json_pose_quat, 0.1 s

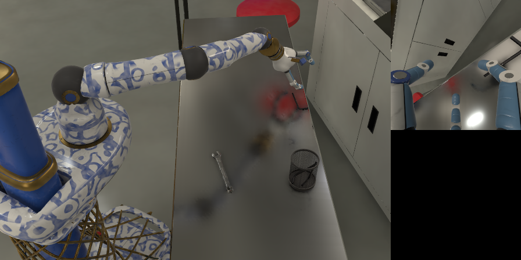R 731 -416 823, 52 -40 -75, -57 50 -66, 96, tips 0 -56 147, 48 28 147, -48 28 147. Camera -619 -870 1855, 60 42 -68, 52 -85 -5
{"arm": {"position": [0.731, -0.416, 0.823], "rotation": [0.163, -0.392, 0.851, -0.310], "gripper": 0.096, "thumb": [0.000, -0.056, 0.147], "index": [0.048, 0.028, 0.147], "middle": [-0.048, 0.028, 0.147]}}

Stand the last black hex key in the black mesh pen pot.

{"arm": {"position": [0.738, -0.412, 0.806], "rotation": [0.164, -0.370, 0.866, -0.293], "thumb": [0.000, -0.055, 0.147], "index": [0.049, 0.028, 0.147], "middle": [-0.049, 0.028, 0.147]}}
